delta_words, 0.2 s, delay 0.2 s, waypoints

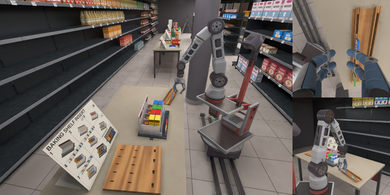R 286 660 1269, -1 100 -1, -91 0 41, 28, tips 18 -22 147, 18 22 147, -18 22 147, -18 -22 146. Base. Camera 747, -2 49 87, 100 4 0

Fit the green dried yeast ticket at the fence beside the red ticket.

R right 14 down 2 away 94 tipaway 1 open 1t500500500i500500500m500500500r500500500 B500500500
